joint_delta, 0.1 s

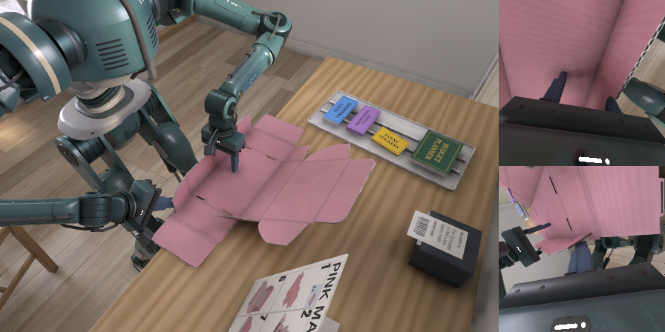R joints 25 77 -61 124 103 -31 31, 322 -175 36, 16 74 -65, -14 -64 -76, 0. L joints 73 20 -98 108 70 -82 0, 353 23 15, 0 0 -100, -100 0 0, 54. Torso joints 386. Base. Camera 753 -505 744, -34 57 -75, 85 52 0

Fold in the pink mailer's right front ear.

R584433493447492384508500 L491498497480512507483499 B500500500
